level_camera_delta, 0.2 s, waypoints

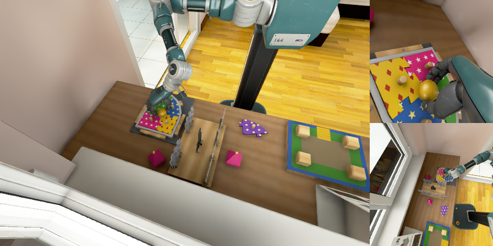R -138 629 470, 0 100 -1, -97 -1 -26, 36, tips 11 22 124, 25 72 125, 6 73 125, -10 43 56, -22 42 51. Base. Camera 669, -4 84 54, 100 5 0

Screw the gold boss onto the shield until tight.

R500500500500497500501t500499500i500501500m500501500r500499500l501500500 B500500500
